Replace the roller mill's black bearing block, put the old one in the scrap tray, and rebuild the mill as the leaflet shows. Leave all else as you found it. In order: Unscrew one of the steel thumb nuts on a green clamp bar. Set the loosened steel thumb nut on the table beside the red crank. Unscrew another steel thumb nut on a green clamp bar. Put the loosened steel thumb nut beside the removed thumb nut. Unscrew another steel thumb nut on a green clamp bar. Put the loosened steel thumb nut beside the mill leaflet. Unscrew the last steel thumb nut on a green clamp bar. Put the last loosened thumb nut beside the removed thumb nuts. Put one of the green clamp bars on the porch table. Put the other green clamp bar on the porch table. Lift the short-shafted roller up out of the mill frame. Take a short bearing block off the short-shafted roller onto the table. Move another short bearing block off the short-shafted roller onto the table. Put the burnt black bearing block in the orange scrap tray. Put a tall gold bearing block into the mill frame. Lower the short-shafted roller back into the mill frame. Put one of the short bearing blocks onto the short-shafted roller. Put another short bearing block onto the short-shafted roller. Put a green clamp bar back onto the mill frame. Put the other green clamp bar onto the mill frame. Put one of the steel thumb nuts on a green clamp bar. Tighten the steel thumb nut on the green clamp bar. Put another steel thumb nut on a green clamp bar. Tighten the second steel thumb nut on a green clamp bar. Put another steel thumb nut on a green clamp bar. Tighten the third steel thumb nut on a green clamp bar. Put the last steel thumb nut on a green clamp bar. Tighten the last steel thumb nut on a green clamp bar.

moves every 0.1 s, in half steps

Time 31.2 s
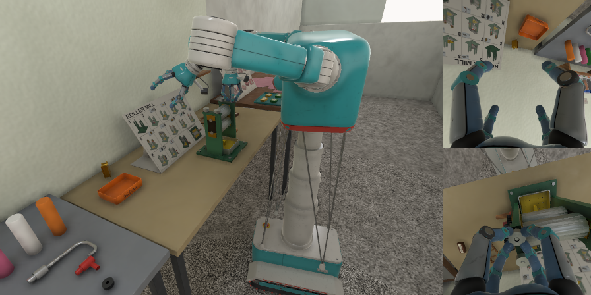C529 R508595533500600500402500481021t500482622i517500622m500516622r483500622e536536599 L450562459424564508538554425104t500559623i559500623m500442624r441500623e497516384

R501498496500390500500m499484492e500498500
R503496497502392501500m499484492
R503496497502396501500t500508496i487500493m499488494r513500494
R503498499500434500500t500503499i495500498m500496498r505500498
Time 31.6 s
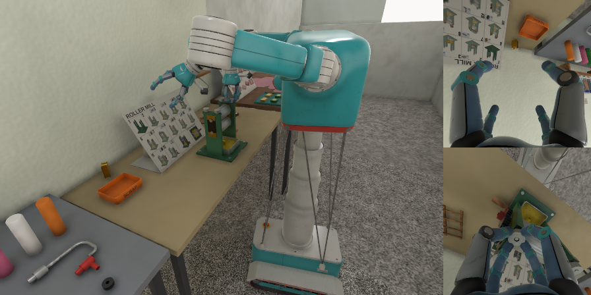C529 R508595532500600500441500419021t500482622i517500622m500516622r483500622e536536599 L450562459424564508538554425104t500559623i559500623m500442624r441500623e497516384

R503498499500474500500t500499500i501500500m500501500r499500500
Rt500498500i502500500m500502500r498500500
R501498498500508500500t500497500i503500500m500503500r497500500
R501498498500548500500t500496500i504500500m500504500r496500500
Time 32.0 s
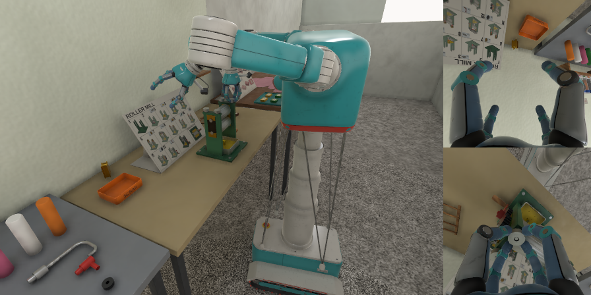C529 R508595532500600500440500420027t500479623i520500622m500519622r480500623e536536599 L450562459424564508538554425104t500559623i559500623m500442624r441500623e497516384

R503498499500586500500t500494500i506500500m500507500r493500500
R502498501500606500500t500496500
R502498501497608501500i504500501m500505501e501494498
R502498501497610501500
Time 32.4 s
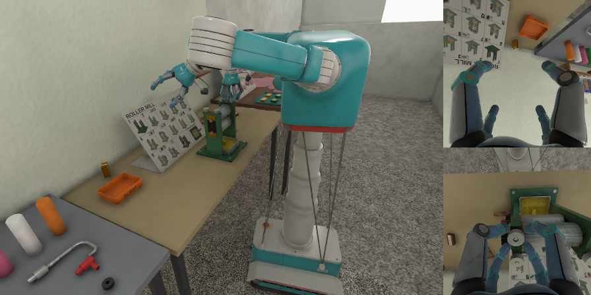C529 R508595532500600500401500484038t500474623i525500623m500525623r474500623e535535598 L450562459424564508538554425104t500559623i559500623m500442624r441500623e497516384

R502498501500610500500
R503498499500610500500
R503500499497608501500m500501500
R502500501497608501500
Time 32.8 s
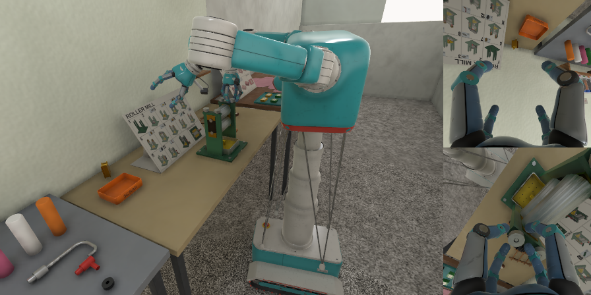C529 R508595532500600500421500561039t500474623i526500623m500526623r474500623e535535598 L450562459424564508538555425104t500559623i559500623m500442624r441500623e497516384

R502498501498608499500
R503498499500610500500t500499500e499492497
R503498499500610500500
R503498499499608502500
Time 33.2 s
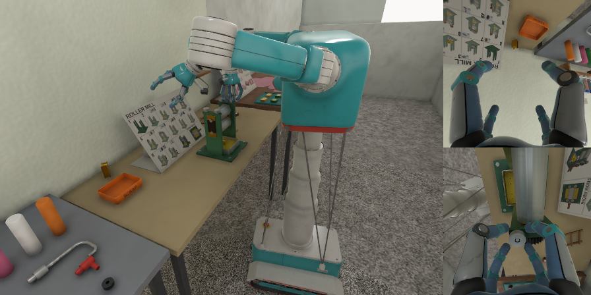C529 R508595532500600500479500598040t500473623i526500623m500527623r474500623e535534598 L450562459424564508538555425104t500559623i559500623m500442624r441500623e497516384

R502498501497608501500
R502498501497608501500
R500498500500610500500
R501498498500610500500
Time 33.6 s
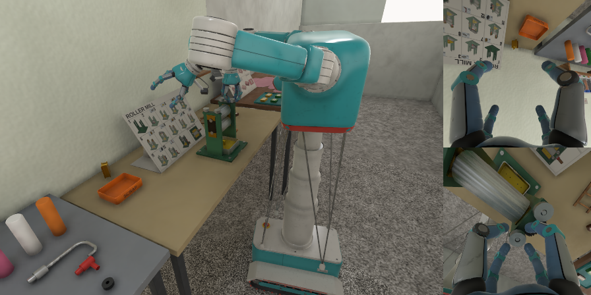C529 R508595532500600500565500576040t500473623i526500623m500527623r474500623e535534598 L450562459424564508538555425104t500559623i559500623m500442624r441500623e497516384

R503500499500610500500
R503500499497610501500e501490498
R502498501497608501500
R502496501500610500500
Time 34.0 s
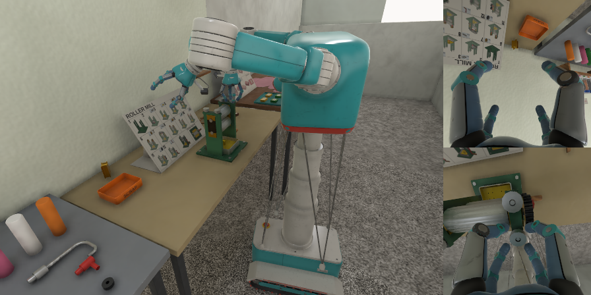C529 R508595532500600500600500506040t500473623i526500623m500527623r474500623e536533598 L450562459424564508538554425104t500559623i559500623m500442624r441500623e497516384

R502498501500608500500
R503500499500608500500
R503498499499610502500
R500498500499610502500
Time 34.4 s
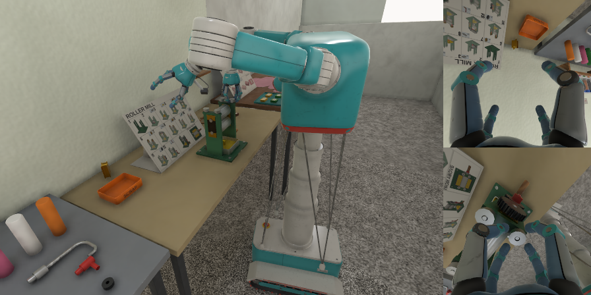C529 R508595532500600500580500440040t500473623i526500623m500527623r474500623e535533598 L450562459424564508538555425104t500559623i559500623m500442624r441500623e497516384

R500498500497610501500t500503500i497500500m500496500r503500500
R502498501498608499500t500502500i496500499m500496499r503500499
R503498499498602499500t500506498i490500496m500490496r509500497
R501498498500568500500t500504500i495500500m500496500r504500500
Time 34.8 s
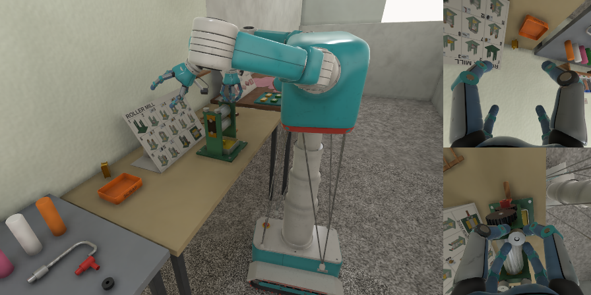C529 R508595532500600500507500400030t500477622i520500621m500520621r479500621e536532598 L450562459424564508538555425104t500559623i559500623m500442624r441500623e497516384

R503498499500528500500t500503501m500498501r502500501
R502498501t500502502i504500502m500500502r501500502
Rt500503501m500497501r503500501
Ri501500500m500498500r502500500
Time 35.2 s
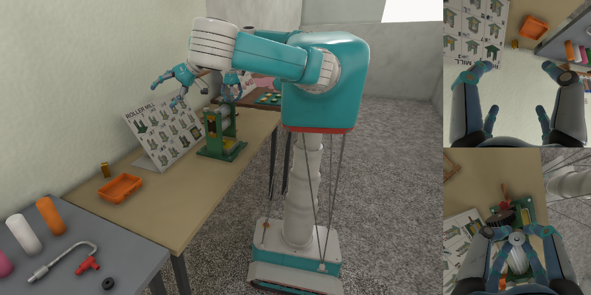C529 R508595532500600500501500400026t500480624i522500623m500520623r480500623e536532598 L450562459424564508538554425104t500559623i559500623m500442624r441500623e497516384

Rt500506498i489500497m500492497r507500497
R503500499500494500500t500510495i483500493m500487493r513500493
R503498499500456500500t500508496i487500495m500490495r510500495
R501498498502414501500t500508496i488500495m500489495r511500495
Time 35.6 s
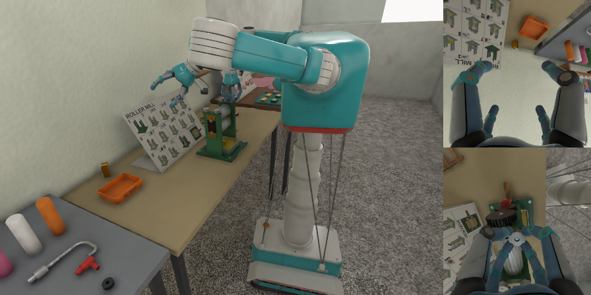C529 R508595532500600500523500403022t500482623i518500622m500517622r483500622e536533598 L450562459424564508538554425104t500559623i559500623m500442624r441500623e497516384

R501498498502394501500t500508496
R501496498500392500500
R501498498500390500500t500509495i486500493m500487494r512500494e500496500
R500498500502390501500t500511495i483500492m500485493r514500494
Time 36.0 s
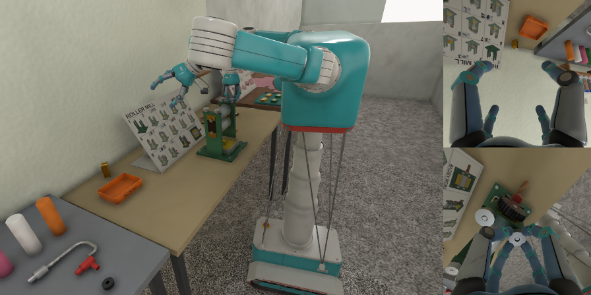C529 R508595532500600500586500449021t500482622i518500622m500517622r483500622e535533598 L450562459424564508538555425104t500559623i559500623m500442624r441500623e497516384

R501498498502390501500t500512494i482500491m500483491r515500492
R501496498500390500500
R501496498500390500500
R501496498500390500500
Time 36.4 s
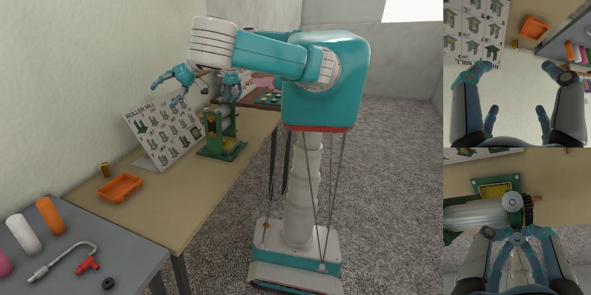C529 R508595532500600500596500527021t500482622i518500622m500517622r484500622e535534598 L450562459424564508538554425104t500559623i559500623m500442624r441500623e497516384

R499496497502390501500
R499496497502390501500
R499496497500392500500
R499496497500390500500
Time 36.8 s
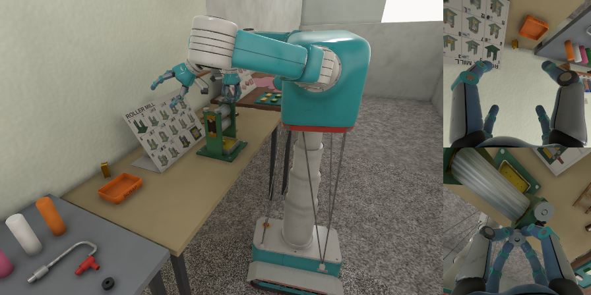C529 R508595533500600500546500589021t500483622i518500622m500517622r483500622e535534598 L450562459424564508538554425104t500559623i559500623m500442624r441500623e497516384

R499496497500390500500
R499498496500390500500e500496500
R499498496500390500500
R501496496500390500500
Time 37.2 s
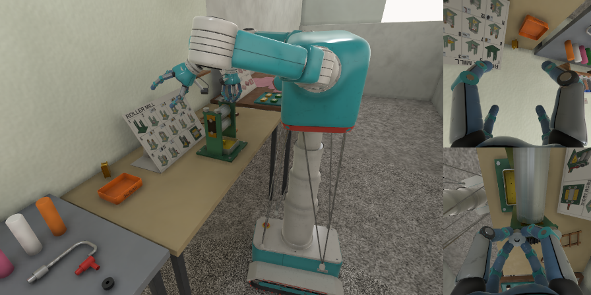C529 R508595533500600500467500595021t500483622i517500622m500517622r483500622e536534598 L450562459424564508538554425104t500559623i559500623m500442624r441500623e497516384

R501496496500390500500
R501496496500390500500
R501496496502390501500
R501496496502390501500m499484492r516500492
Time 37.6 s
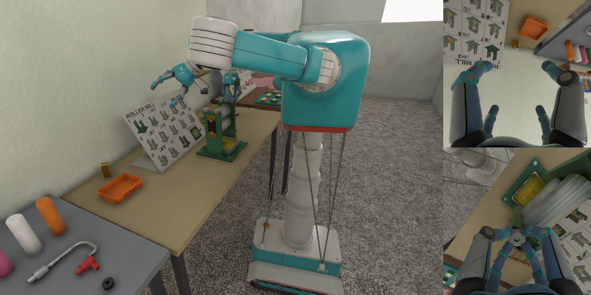C529 R508595533500600500409500542021t500482622i517500622m500517622r483500622e536535599 L450562459424564508538554425104t500559623i559500623m500442624r441500623e497516384

R501496496500390500500m499484492
R501496496500390500500m499484492
R501496496502390501500m498484492e499492497
R501496496502390501500i482500491m498484492
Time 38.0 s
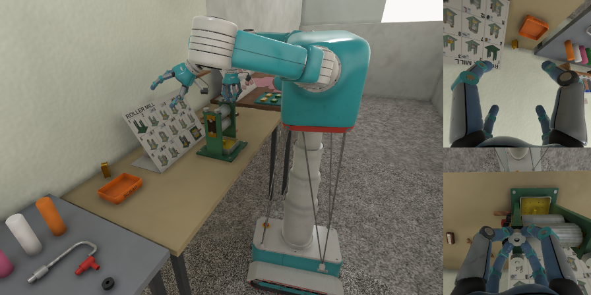C529 R508595533500600500407500463021t500482622i517500622m500517622r483500622e536535599 L450562459424564508538555425104t500559623i559500623m500442624r441500623e497516384

R501496496503388499500m498484492
R501498498501398498500t500509496i487500493m499488494r512500494
R501498498500434500500t500503499i495500498m500496498r504500498
R501496498499474502500t500499500i501500500m500501500r499500500
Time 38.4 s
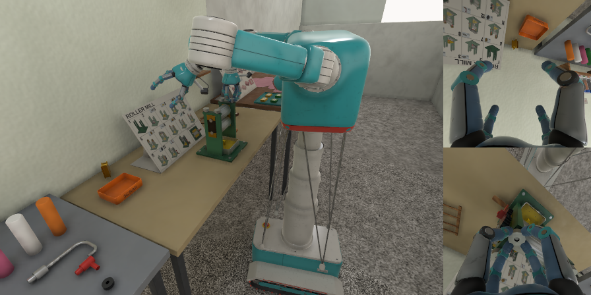C529 R508595532500600500444500417022t500481623i518500622m500517622r482500622e535536599 L450562459424564508538554425104t500559623i559500623m500442624r441500623e497516384

Rt500498500i502500500m500502500r498500500
R503498499500508500500t500497500i503500500m500503500r497500500
R503498499500548500500t500497500i504500500m500504500r496500500
R503498499500586500500t500495499i506500500m500507500r494500500
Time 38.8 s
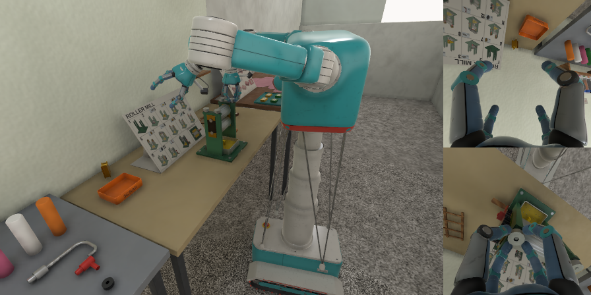C529 R508595532500600500427500431029t500478623i522500623m500520622r479500622e535535599 L450562459424564508538554425104t500559623i559500623m500442624r441500623e497516384

R502498501500606500500t500496500m500506501r494500501
R502500501498610499500t500497500m500505501
R502500501497610501500
R502498501499610502500e500494500
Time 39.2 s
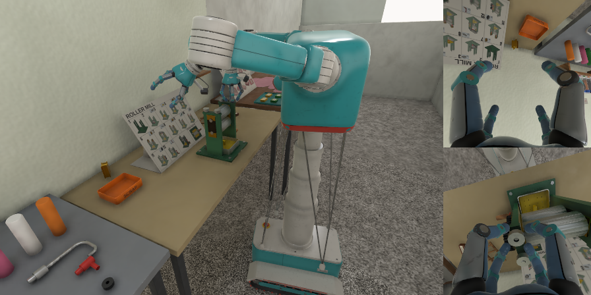C529 R508595532500600500400500505038t500474623i526500623m500526623r474500623e536536599 L450562459424564508538554425104t500559623i559500623m500442624r441500623e497516384

R503498499500608500500
R501498498498610499500
R502500501498610499500
R502498501499610502500e501494498
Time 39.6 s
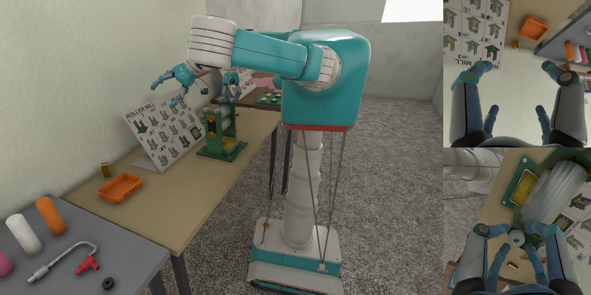C529 R508595532500600500435500576039t500474623i526500623m500526623r474500623e535535598 L450562459424564508538554425104t500559623i559500623m500442624r441500623e496515384

R503498499499608502500
R503498499498610499500
R500496500497610501500 L500494500500500500500
R502500501500610500500
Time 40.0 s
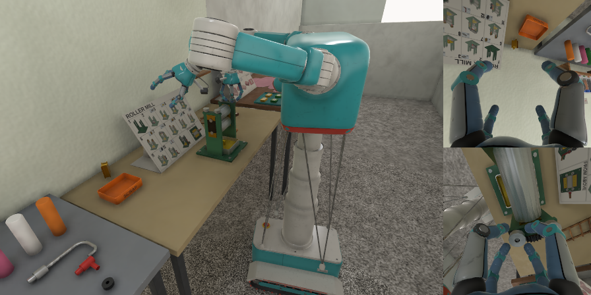C529 R508595532500600500510500600039t500474623i526500623m500526623r474500623e536534598 L450562459424564508538554425104t500559623i559500623m500442624r441500623e497516384

R503498499500608500500
R503498499499610502500
R502500501499608502500
R502498501498610499500
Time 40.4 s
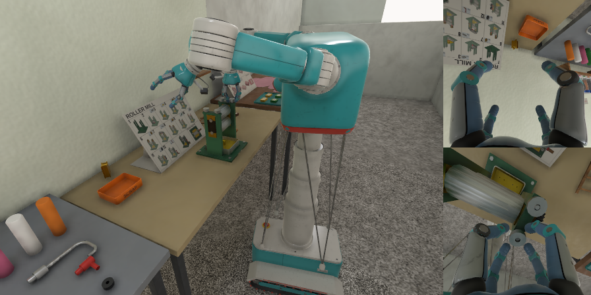C529 R508595532500600500579500562039t500474623i526500623m500526623r474500623e536534598 L450562459424564508538554425104t500559623i559500623m500442624r441500623e497516384

R501498498498608499500
R501498498499610502500 L503498499
R503498499499610502500e500492500
R502498501500610500500
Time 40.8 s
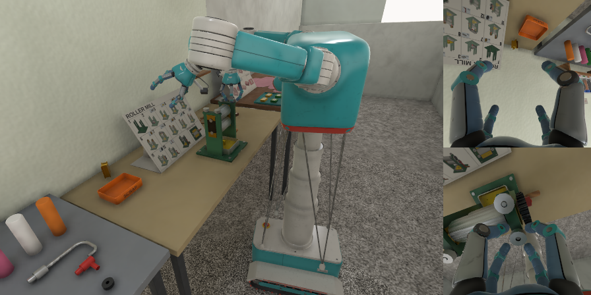C529 R508594532500600500599500485039t500474623i526500623m500526623r474500623e536533598 L450562459424564508538554425104t500559623i559500623m500442624r441500623e497516384

R502500501498608499500
R502502501498608499500
R502498501499608502500
R503496499500610500500t500503500i497500500m500497500r503500500e499492497
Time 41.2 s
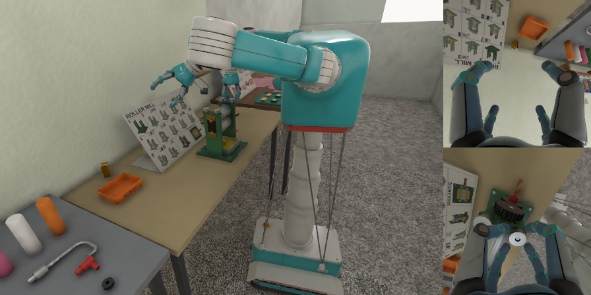C529 R508595532500600500558500418039t500474623i526500623m500526623r474500623e536533598 L450562459424564508538554425104t500559623i559500623m500442624r441500623e497516384

R503498499500610500500t500503499i496500499m500495498r505500498
R501498498500602500500t500503500i498500500m500497500r503500500
R502500501500566500500t500504500i497500500m500496500r504500500
R502498501499526502500i497500501m500497501r503500501
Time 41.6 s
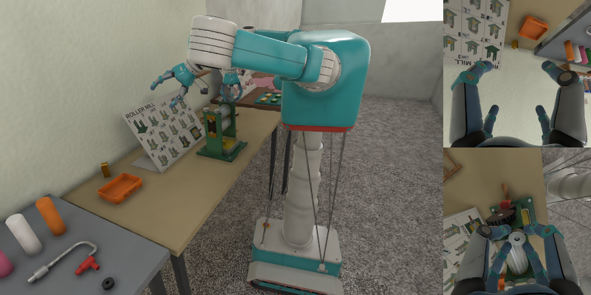C529 R508595532500600500501500400030t500478623i523500622m500522623r478500623e535532598 L450562459424564508538554425104t500559623i559500623m500442624r441500623e497515384

R503498499499506502500t500504501i497500501m500496501r504500501
R503498499t500504500i496500500m500496500r504500500
Rt500501500i499500500m500499500r501500500
Rt500505498i493500497m500493497r507500497
R503498499500492500500t500509495i487500493m500487493r513500493
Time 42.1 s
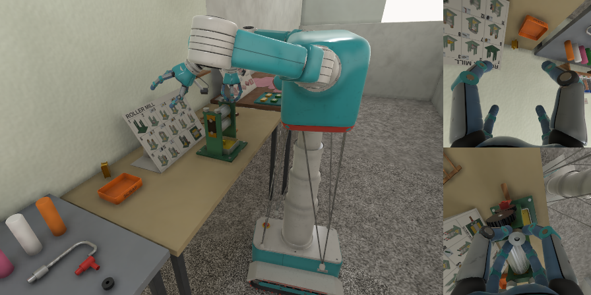C529 R508595532499600500500500400025t500480623i520500623m500519623r481500623e535532598 L450562459424564508538554425104t500559623i559500623m500442624r441500623e497515384

R503498499501458498500t500512493i483500491m500483491r517500491
R503498499501420498500i484500492
R501496498500402500500
R501496498500398500500t500511495
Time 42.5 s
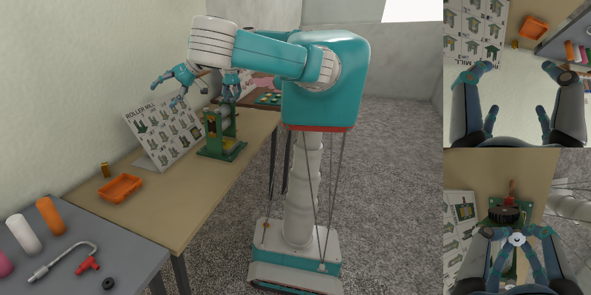C529 R508595532500600500539500408022t500482622i518500622m500517622r483500622e535533598 L450562459424564508538554425104t500559623i559500623m500442624r441500623e497515384

R501496498502396501500e500496500
R501496498502396501500t500509496i486500494m500487494r513500494
R500496500500398500500t500511495i484500492m500485492r515500492
R500496500500396500500i483500492m500484492
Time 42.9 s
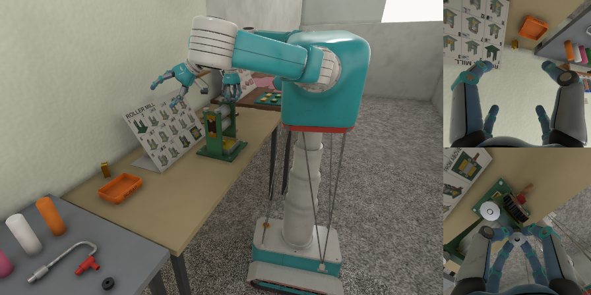C529 R508595532500600500592500460022t500482622i519500622m500517622r483500622e535533598 L450562459424564508538554425104t500559623i559500623m500442624r441500623e497516384

R500496500502396501500
R501496498502398501500r516500492
R499496497500398500500
R499496497500398500500e500496500
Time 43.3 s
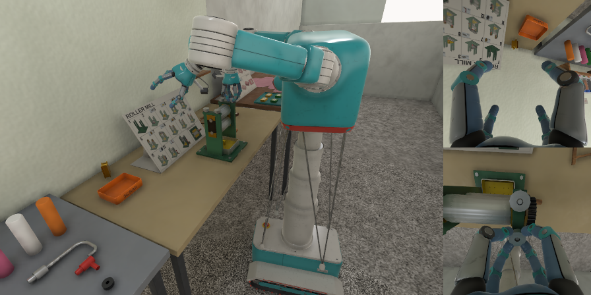C529 R508595532500600500590500543021t500482622i518500622m500517622r483500622e535534598 L450562459424564508538554425104t500559623i559500623m500442624r441500623e497516384

R499496497500398500500
R501496498502398501500
R501496498500396500500m500483491
R501498498500396500500
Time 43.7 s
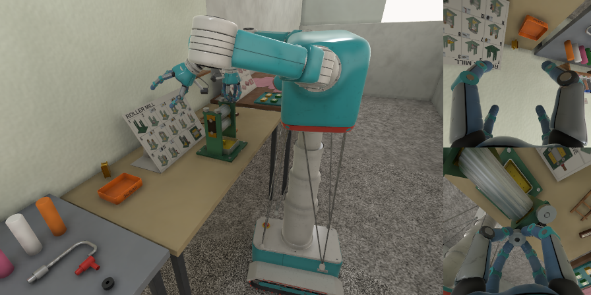C529 R508595533500600500536500593021t500482622i518500622m500517622r483500622e535534598 L450562459424564508538554425104t500559623i559500623m500442624r441500623e497516384

R499498497500398500500
R501496498500404500500
R501486498500440500500
R501476498500478500500
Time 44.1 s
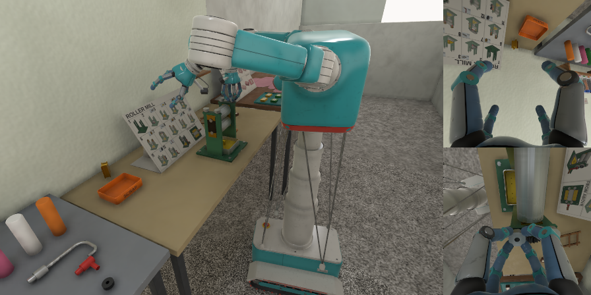C529 R508594533500600500474500596021t500482622i518500622m500517622r483500622e536534599 L450562459424564508538554425104t500559623i559500623m500442624r441500623e497516384

R501472498
R501474498
R503484499
hold
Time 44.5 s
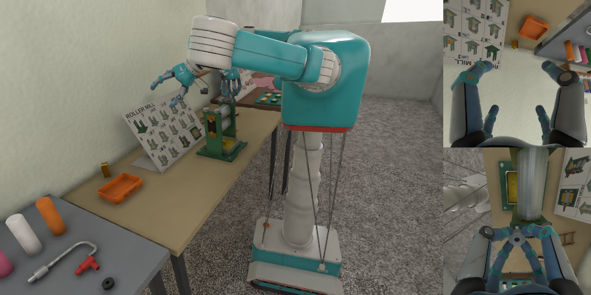C529 R508589532500600500472500596021t500482622i518500622m500517622r483500622e536532598 L450562459424564508538554425104t500559623i559500623m500442624r441500623e497516384

Rt500509495i486500493m500486493r513500493
Rt500507497i489500495m500489495r510500495
R502498501
R505490504500506500500
R507484511500512500500
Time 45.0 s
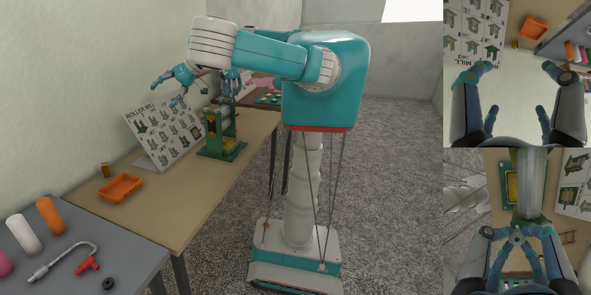C529 R509588533500600500475500597022t500482622i518500622m500517622r483500622e536531599 L450562459424564508538554425104t500559623i559500623m500442624r441500623e497516384

R516486522499522502500
R525492533500530500500
R530498543500534500500
R532502550500536500500e543488543
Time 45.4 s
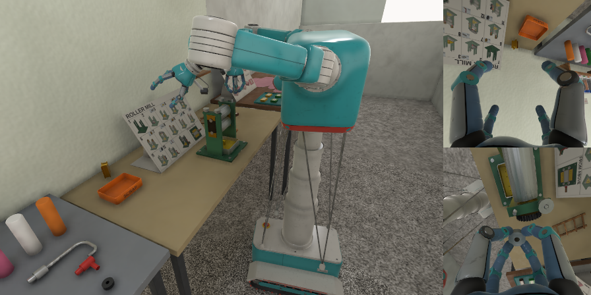C529 R514587541500600500497500600022t500482622i518500622m500517622r483500622e541530605 L450562459424564508538554425104t500559623i559500623m500442624r441500623e497516384

R534506551500536500500
R533508548500536500500
R532514544500536500500
R527520540500534500500
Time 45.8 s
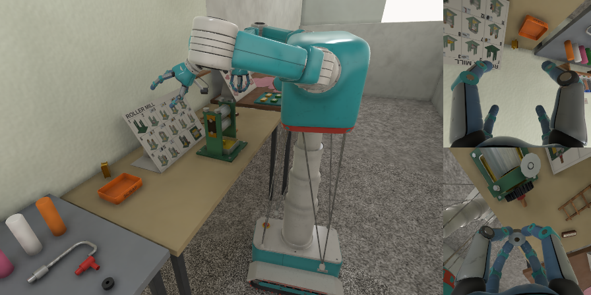C529 R520589550500600500521500598022t500482622i518500622m500517622r483500622e551529614 L450562459424564508538554425104t500559623i559500623m500442624r441500623e497516384

R524526537500536500500
R523532533500536500500
R520538528500536500500
R517542525500536500500
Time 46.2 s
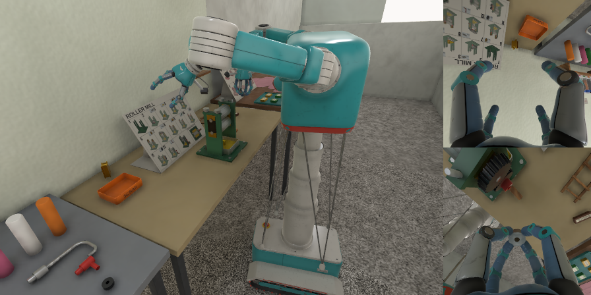C529 R525597558500600500549500587022t500482622i518500622m500517622r483500622e559532619 L450562459424564508538554425104t500559623i559500623m500442624r441500623e497516384

R512546521500536500500
R512552516498536499500
R510556514500534500500
R510558514499534502500
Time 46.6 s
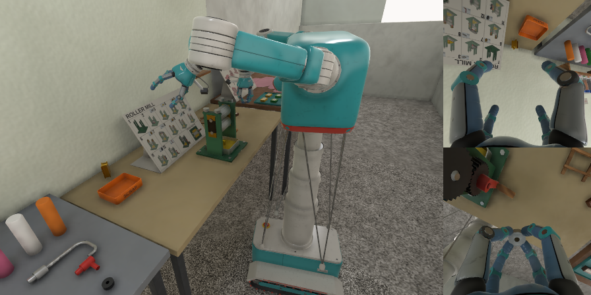C529 R527609561500600500570500571022t500482622i518500622m500517622r483500622e562538622 L450562459424564508538554425104t500559623i559500623m500442624r441500623e497516384

R509558511499536502500
R509560511500536500500
R509558511500536500500e508532502
R509560511500536500500e511530506
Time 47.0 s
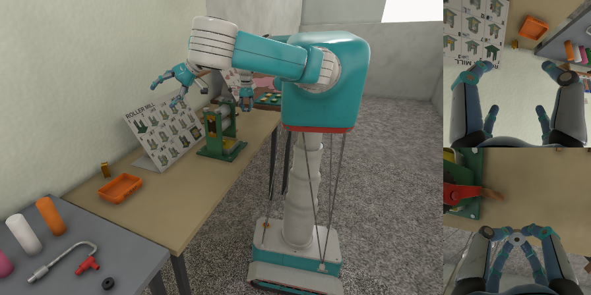C529 R529623564500600500587500550022t500482622i518500622m500517622r483500622e564546623 L450562459424564508538554425104t500559623i559500623m500442624r441500623e497516384

R507558511499536502500e508532501
R507556511499536502500
R506554508498536499500
R506556506498536499500
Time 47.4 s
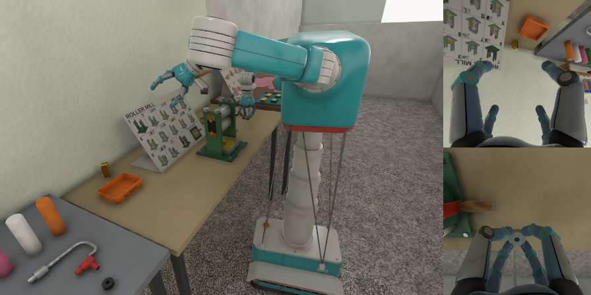C529 R531635566500600500597500525022t500482622i518500622m500517622r483500622e566553623 L450562459424564508538554425104t500559623i559500623m500442624r441500623e497516384

R504558506500534500500
R503558505500530500500
R501548503500524500500i489499494r510499495
R502538501499516502500i488499494r510499495
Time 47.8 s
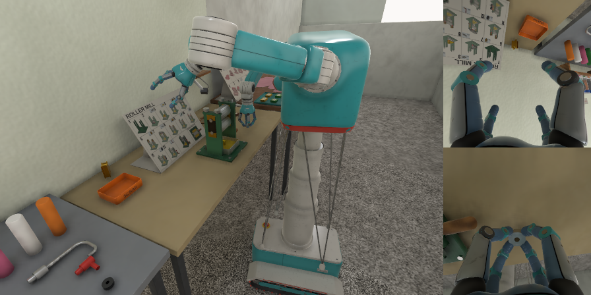C529 R531647567500600500600500504022t500482622i518500622m500517622r483500622e567562622 L450562459424564508538554425104t500559623i559500623m500442624r441500623e497516384

R501530498499508502500i488499494r510499495
R501524498i489499495r510499495
R500512500i489499495r510499495
R502502501i489499495r510499495
